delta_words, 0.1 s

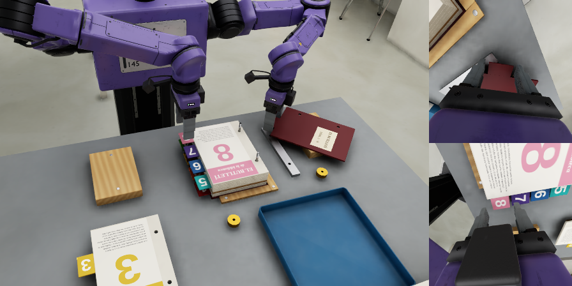R -41 634 745, 0 100 0, 33 0 -94, 58. L 215 692 859, 0 100 1, 44 -1 90, 64. Base. Camera 726, 4 68 73, 100 -6 0

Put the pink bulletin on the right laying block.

R down 3 L up 5 B500500500
